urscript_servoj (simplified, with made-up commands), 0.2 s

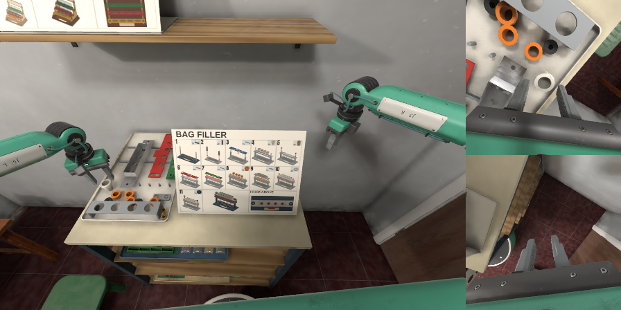R joints 89 61 -93 92 -91 86 -1, 616 -418 158, 1 0 -100, 53 -85 0, 27. L joints 83 64 -98 93 -94 76 -133, 589 439 70, 0 0 -100, -29 96 0, 47. Torso joints 657. Base. Camera 136 -7 629, 69 -6 -72, -8 -100 0
right: servoj([1.5551, 1.0618, -1.6211, 1.5986, -1.5854, 1.4965, -0.0249])
right: rq_move(192)
left: servoj([1.4516, 1.1128, -1.7107, 1.6203, -1.6392, 1.3207, -2.3262])
left: rq_move(145)
set_torso([0.657])
set_base([0.000, 0.000, 0.0000])

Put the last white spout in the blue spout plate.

right: servoj([1.5549, 1.0611, -1.6212, 1.5975, -1.5851, 1.4965, -0.0255])
left: servoj([1.4510, 1.1135, -1.7104, 1.6208, -1.6387, 1.3217, -2.3264])
